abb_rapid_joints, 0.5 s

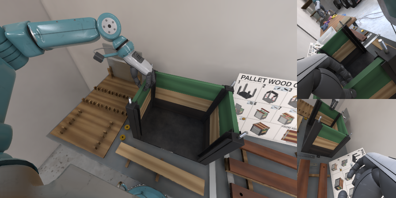R joints 87 95 -53 90 120 -89 -48, 399 -499 339, 0 0 -100, 64 76 0, 19, tips 17 23 106, 17 71 107, 6 44 74. L joints 112 53 -97 103 124 -62 -46, 478 164 255, 0 -2 -100, -2 100 -2, 9, tips 15 -34 125, 24 -58 126, 6 -59 125. Torso joints 237. Base. Head 20 49. Camera 171 27 560, 62 23 -75, 35 -94 0
T_ROB_R: MoveAbsJ [87.2,94.8,-53.1,90.2,120.5,-89.2,-47.9], vmax, fine, tool0;
T_ROB_R: g_MoveTo 19.3;
T_ROB_R: Set_thumb [16.5,22.8,106.3];
T_ROB_R: Set_index [16.8,70.7,107.5];
T_ROB_R: Set_middle [6.1,43.6,73.9];
T_ROB_L: MoveAbsJ [112.3,53.2,-97.3,102.9,123.6,-61.8,-46.4], vmax, fine, tool0;
T_ROB_L: g_MoveTo 8.9;
T_ROB_L: Set_thumb [14.8,-34.4,124.5];
T_ROB_L: Set_index [24.0,-57.9,125.7];
T_ROB_L: Set_middle [5.9,-58.7,125.3];
Set_torso [236.6];
Set_base [0.0,0.0,0.0];
Set_head [20.2,48.7];

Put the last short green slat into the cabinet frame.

T_ROB_R: g_MoveTo 19.8;
T_ROB_R: Set_thumb [16.5,22.8,106.2];
T_ROB_R: Set_index [16.8,70.9,107.9];
T_ROB_R: Set_middle [6.1,43.6,74.1];
T_ROB_L: MoveAbsJ [112.3,53.2,-97.3,102.9,123.5,-61.9,-46.3], vmax, fine, tool0;
T_ROB_L: g_MoveTo 16.9;
T_ROB_L: Set_thumb [14.7,-30.3,124.8];
T_ROB_L: Set_index [24.2,-61.5,126.0];
T_ROB_L: Set_middle [6.0,-62.3,125.6];
Set_base [0.0,-0.2,0.0];
Set_head [20.1,48.7];
